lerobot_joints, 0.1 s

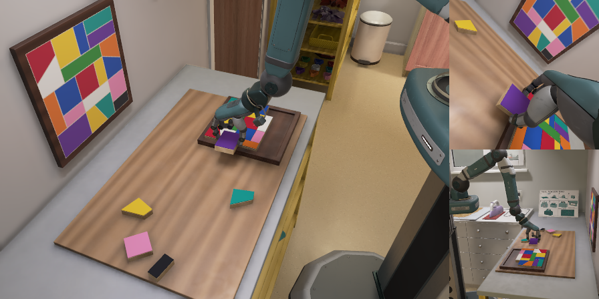R joints 22 53 120 -31 -2, 518 -171 85, 0 -3 -100, 94 -35 1, 34, tips 15 13 124, 15 79 126, 6 45 64. Torso joints 763. Base. Camera 492 621 746, 3 -75 -66, -100 -5 0
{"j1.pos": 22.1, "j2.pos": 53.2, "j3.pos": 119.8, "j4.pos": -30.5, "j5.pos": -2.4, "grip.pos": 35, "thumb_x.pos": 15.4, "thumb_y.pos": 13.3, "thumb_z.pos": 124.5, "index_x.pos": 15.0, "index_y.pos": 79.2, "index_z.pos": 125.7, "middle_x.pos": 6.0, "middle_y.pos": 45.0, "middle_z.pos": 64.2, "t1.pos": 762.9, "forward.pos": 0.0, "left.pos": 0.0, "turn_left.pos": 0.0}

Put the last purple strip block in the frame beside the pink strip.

{"j1.pos": 26.6, "j2.pos": 51.9, "j3.pos": 127.1, "j4.pos": -36.3, "j5.pos": -6.9, "grip.pos": 20, "thumb_x.pos": 16.6, "thumb_y.pos": 20.2, "thumb_z.pos": 123.6, "index_x.pos": 15.5, "index_y.pos": 72.0, "index_z.pos": 125.3, "middle_x.pos": 6.0, "middle_y.pos": 44.4, "middle_z.pos": 64.8, "t1.pos": 762.9, "forward.pos": 0.0, "left.pos": 0.0, "turn_left.pos": 0.0}
